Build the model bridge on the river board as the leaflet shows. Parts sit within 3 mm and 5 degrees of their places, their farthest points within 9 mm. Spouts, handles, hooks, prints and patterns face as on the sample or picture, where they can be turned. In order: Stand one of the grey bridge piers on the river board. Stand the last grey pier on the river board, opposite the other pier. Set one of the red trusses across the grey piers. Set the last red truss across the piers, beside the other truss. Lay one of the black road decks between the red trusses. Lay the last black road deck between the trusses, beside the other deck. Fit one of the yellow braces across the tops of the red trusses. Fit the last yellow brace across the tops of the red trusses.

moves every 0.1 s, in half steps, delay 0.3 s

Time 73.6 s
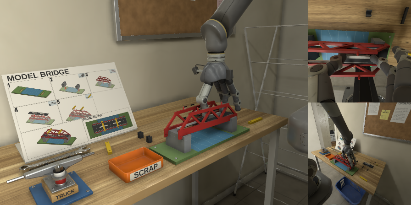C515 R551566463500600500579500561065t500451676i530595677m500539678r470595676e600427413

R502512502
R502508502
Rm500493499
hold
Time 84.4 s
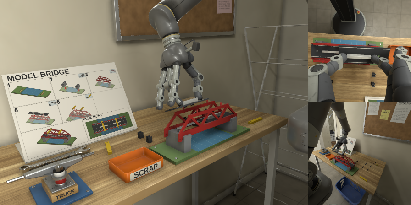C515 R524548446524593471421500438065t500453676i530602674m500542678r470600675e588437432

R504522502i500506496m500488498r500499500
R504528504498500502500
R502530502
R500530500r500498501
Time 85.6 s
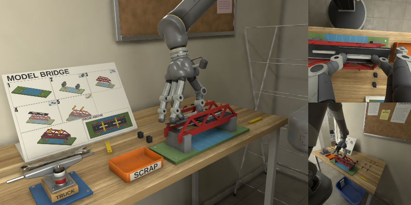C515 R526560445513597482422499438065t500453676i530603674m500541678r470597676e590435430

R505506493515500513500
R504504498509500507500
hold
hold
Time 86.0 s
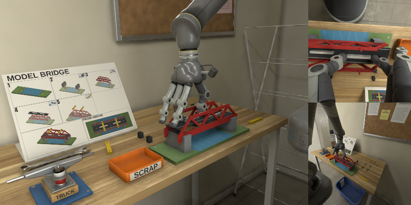C515 R526562444501600497422499438065t500453676i530603674m500541678r470597676e597430421

R496504500498498498500
R496510500497498494500
R498512500
R500512500
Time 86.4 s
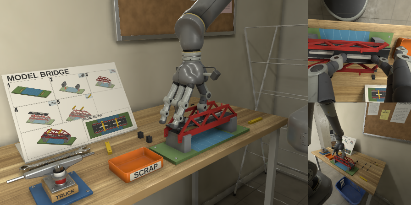C515 R527562444499600499422499438065t500453676i530603674m500541678r470597676e598429419

R500510498
R498506498
R496504496
R496502496
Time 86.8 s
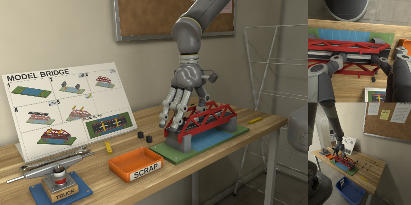C515 R526565444501600498422500437065t500453676i530603674m500541678r470597676e596430421

R496502496
R496506498
R498510498m500491498r500499500
R500512500
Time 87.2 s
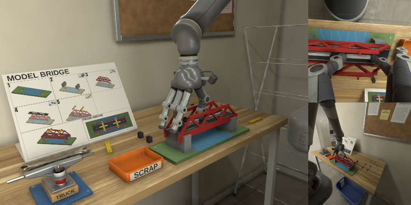C515 R526566444501600498422500438065t500452676i530603674m500540678r470597676e595431422

hold
hold
hold
R500504498t500504500i500503498m500495500r500499500
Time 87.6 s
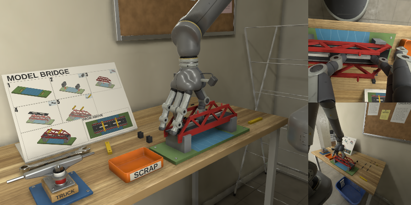C515 R526567444501600498422500437065t500452676i530603674m500540677r470595676e594431422

R500502498t500499500i500501500m500500501r500500501
R500500498t500498500m500502500r500501500
R500498498t500497500m500503500r500501500
R500488500t500496500m500504500r500499500
R500472500m500504500r500501499
R500452500t500499500i500509494m500505500r500512493
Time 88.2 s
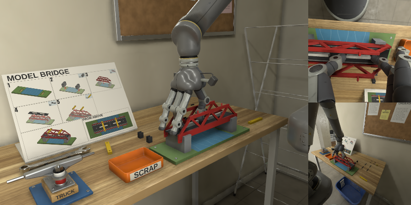C515 R526567444501600498422500437068t500450676i530603674m500542678r470596676e594431422

R500436500t500501500i500513491r500517491
R500430500t500502500r500522486
R500432500i500511492r500516489
R500448500i500510492r500511491
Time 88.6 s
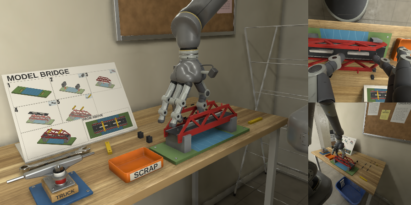C515 R526559443501600498422500437075t500447676i530607671m500546678r470601673e597430419

R500466500i500508493r500507494
R500484502i500505495r500505496
hold
R500500500i500505496
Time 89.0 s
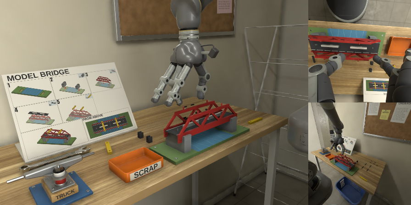C515 R526546443501600498422500437076t500449676i530621661m500548678r470621660e604427413

Ri500503497
Ri500505496m500501500
Rt500494502m500507502
Rt500481504m500521504
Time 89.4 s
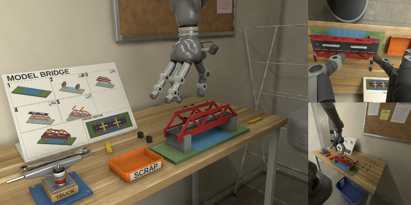C515 R526544443501600498422500437075t500449676i530621660m500548678r470625657e604427412

Rt500465502m500534502
Rt500465499i500503497m500533499
Rt500477498m500524497
Rm500512497
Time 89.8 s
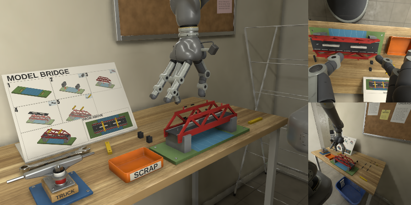C515 R526544443501600498422500437098t500439679i530623659m500561681r470625657e604427412

Rt500493497i500503497
Rt500496498
R502500502500502500500t500501499i500502498m500496500
R511502509500508500500t500510499m500488500
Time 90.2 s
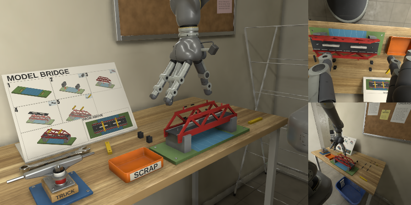C515 R526545443501600498422500437152t500411678i530622659m500590679r470625657e604427412

R524502518500514500500t500511500m500488500
R539504526500522500500t500510499i500503497m500489499
R551504533500530500500t500508499m500489499
R560504539500534500500t500507500m500489500
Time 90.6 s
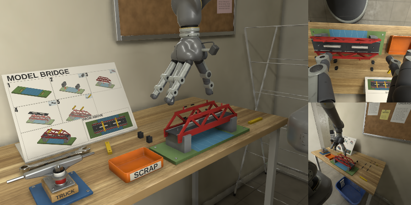C515 R527545445501600498420500441144t500415677i530622660m500582679r470625657e605426412

R564506542500536500500t500506500m500488500
R564506544502538500500t500507500m500487500
R569506546502540498500t500507499m500488500
R569506546500540498500t500508499m500488500
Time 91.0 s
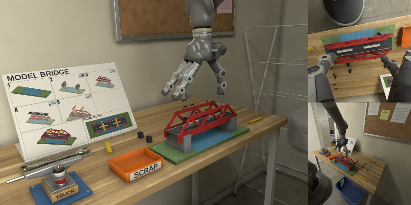C515 R539546453500600498408499461121t500424676i530621660m500569678r470625657e609425410

R569508546500540500500t500508499m500488500
R569508546502540500500t500509500m500488496
R569506546502540498500t500509500m500488491
R569506546502540498500t500510500m500487484
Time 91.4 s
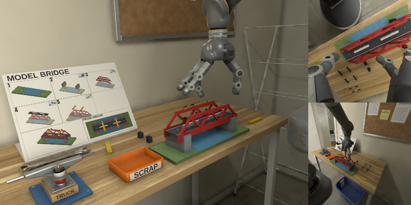C515 R554547463500600498400500490099t500432676i530621660m500554678r470625657e614425407

R567506546502540498500t500510500m500488486
R569506546502540498500t500510500m500489491
R569508546500540498500t500511496m500490497
R567508546500540500500t500512490m500494499
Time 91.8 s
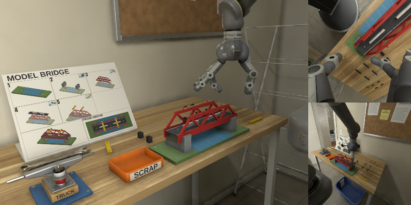C515 R569549473500600499402500522072t500442676i530621660m500537666r470625657e616424407

R565510546502538500500t500512486m500494499
R564520542502536498500t500512485
R560532539502534498500t500511490m500497500
R547548534502530498500t500508495
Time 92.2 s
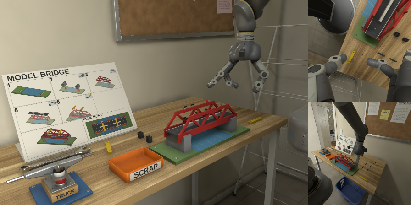C515 R584551484499600499414500551048t500456670i530621660m500527660r470625657e617425410

R538560524502522498500t500506499
R528568517500516498500t500505501
R519572512500512500500t500504501
R511568509502506500500t500504500i500503497m500497499r500499501
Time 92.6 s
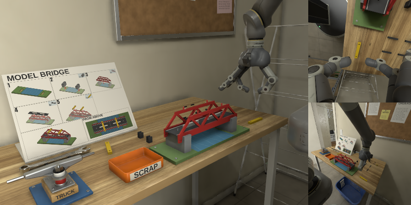C515 R596559492500600499429501570032t500468657i530621660m500524660r470625657e616426418

R506560503502504500500t500503500i500504496m500499500r500500499
R504546502t500501499i500503497m500497499r500499500
R502532500t500501500m500501500r500501499
R500516498i500503497r500505496
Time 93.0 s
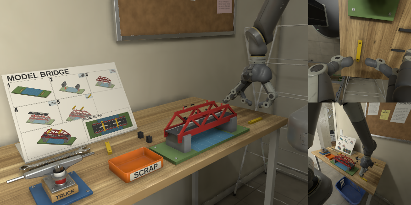C515 R600574494501600499435501576027t500473658i530621661m500523660r470624657e613430431

Rr500505496
R500500500i500503497
Ri500503497
Ri500503497
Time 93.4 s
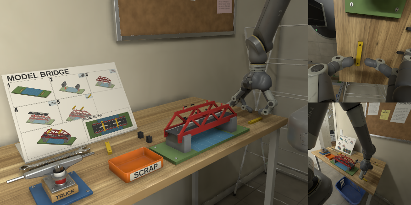C515 R600580494501600499435501576026t500474658i530619662m500523660r470623658e612432437

Ri500503497
R500508500i500503497
R500524500
R500536500i500505496e501514530
R500538500i500506495
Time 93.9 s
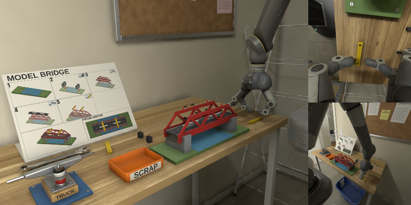C515 R600581494500600499435501576026t500474658i530617664m500523660r470623658e612432437

R500532500
R498524500i500505496
R500514500i500505495
R500508498i500504496
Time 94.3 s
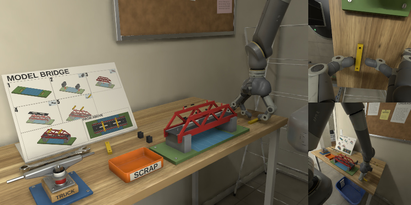C515 R600587495501600499435501576026t500474658i530618663m500523660r470623658e611435443

hold
Ri500503497m500501501
R500508498500500500500i500501499m500501502
hold
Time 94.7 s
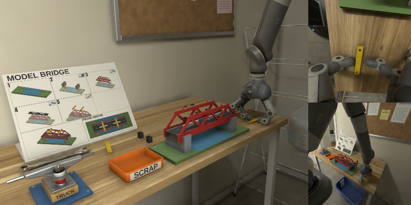C515 R600590495500600500435500576026t500474657i530623659m500523659r470623658e611436445

hold
Rt500504501m500496501
hold
hold
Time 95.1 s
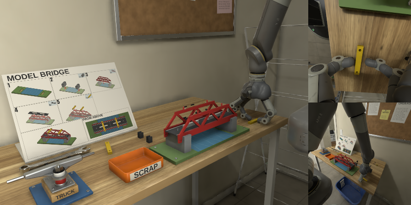C515 R600590495500600500435500576026t500474657i530625656m500523659r470623658e611436445

Rt500503501m500496501
hold
Rt500502501m500496501
Rt500503501m500496501
hold
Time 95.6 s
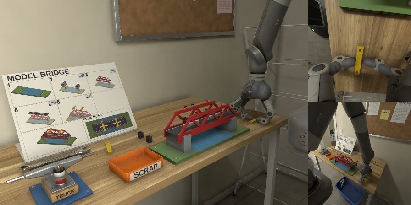C515 R600590494500600500435500576019t500478657i530625656m500520659r470623658e611436445

Rt500503501m500496501
Rt500503501m500496501
Rt500499500i500499501m500499500r500501499
Rt500501499i500496504m500497498r500499501
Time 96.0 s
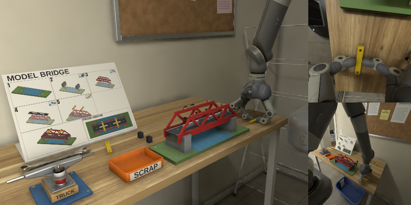C515 R600590494500600500435500576013t500480657i530625656m500516659r470623658e611436445

R500508500t500503498i500493506m500494497r500494505
Ri500493506r500491507
Rt500505499i500492506m500494498r500490508
Ri500492506m500494498r500492506
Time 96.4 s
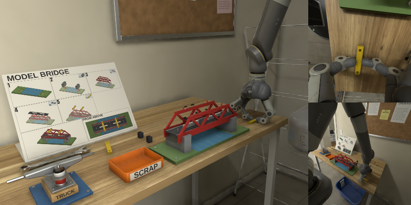C515 R600590494500600500435500576011t500480657i530624657m500514659r470623659e611436445

Ri500492506r500492506
Ri500492506m500493497r500492506
Rt500505499r500492506
R502498498
